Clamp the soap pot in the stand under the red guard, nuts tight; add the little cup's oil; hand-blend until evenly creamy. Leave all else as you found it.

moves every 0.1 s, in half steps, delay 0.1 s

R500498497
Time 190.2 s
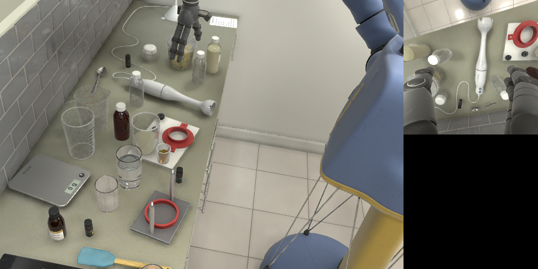C541 R501717627500600500454500411152t500408677i515590678m485590678e603606665

R502494496
R502482496e496490501
R502466496e496474501
R500452497e494462499
R502446496e496458498
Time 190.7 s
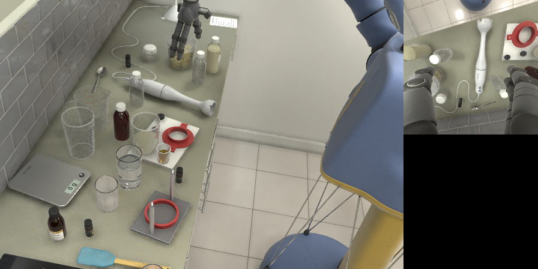C541 R501714627500600500454500411152t500408677i515590678m485590678e604603665

R502446496e496458498
R502452496e494460499
R500454497e494462499
R500456497e494462499
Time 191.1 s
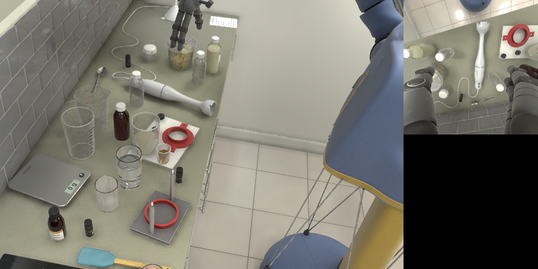C541 R501703627500600500454500411152t500408677i515590678m485590678e604593665

R500456497e496462501
R502454496e496460501
R502452496e496460501
R502456496e496462501
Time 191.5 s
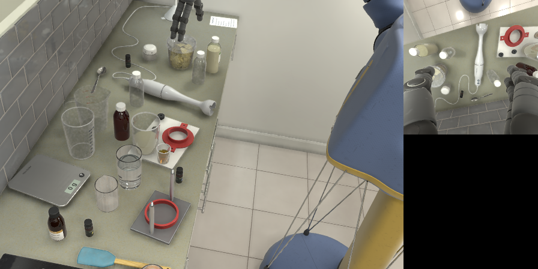C541 R501694627500600500454500411152t500408677i515590678m485590678e604583665

R500466497e493468503
R500480497e493482503
hold
hold
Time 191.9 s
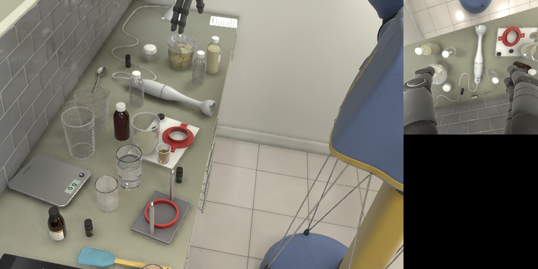C541 R501687627500600500454500411152t500408677i515590678m485590678e603576665

hold
hold
hold
B499503501
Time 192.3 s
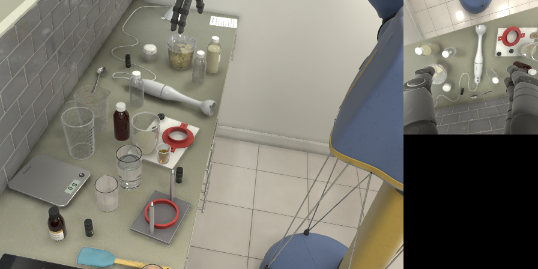C541 R501687627500600500454500411152t500408677i515590678m485590678e603576665

B497510505
B493521511
B490531516
B486540520
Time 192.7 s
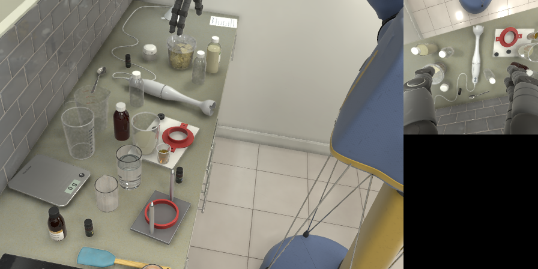C541 R499687621500600499456499410152t500408677i515590678m485590678e600576659

B483549525
B481556529
B480560531
R503498500 B478563532
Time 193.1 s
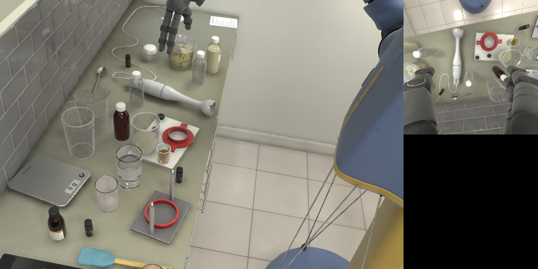C541 R490687586500600500462500407152t500408677i515590678m485590678e589576633

B477565533
B477565534
B478563533
B480559530
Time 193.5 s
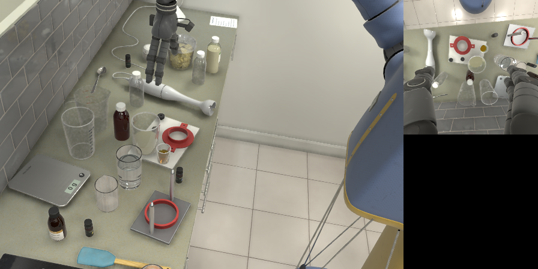C541 R482687540500600500471500404152t500408677i515590678m485590678e576576596

B482553527
B484546524
B487537520
B491527514
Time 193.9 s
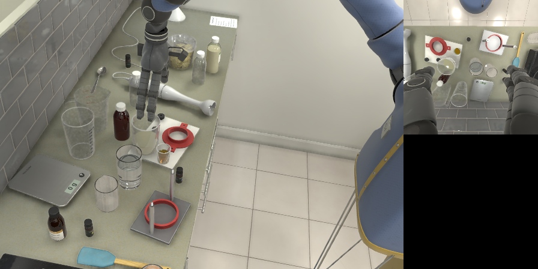C541 R479687500500600500479500402152t500408677i515590678m485590678e568576564

B495517509
hold
hold
hold
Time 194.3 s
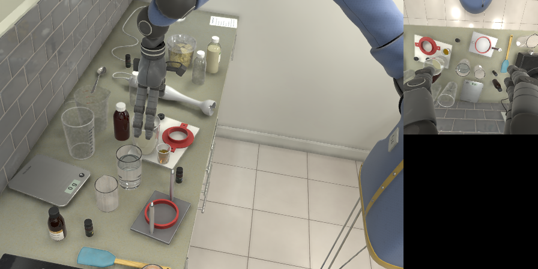C541 R479687485500600500482501402152t500408677i515590678m485590678e565576553

hold
hold
hold
hold
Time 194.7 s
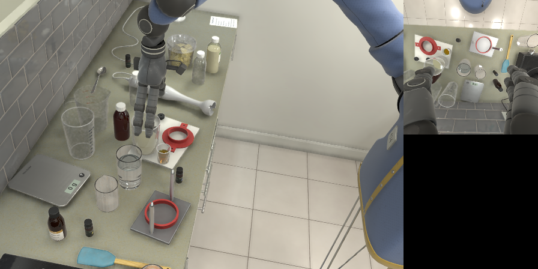C541 R479687487500600500482500402152t500408677i515590678m485590678e566576553

hold
hold
R500508516500502500500t500505500i500495500m500495500
R496522534500506500500t500512500i500488500m500488500
